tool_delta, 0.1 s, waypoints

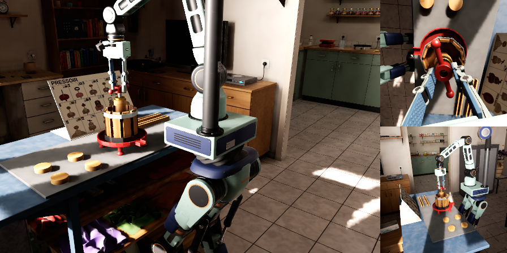R -294 282 1312, 0 100 0, -94 0 35, 37. Base. Camera 1363, 0 33 94, 100 -1 0

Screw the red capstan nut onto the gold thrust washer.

R500500504500500502483 B500500500
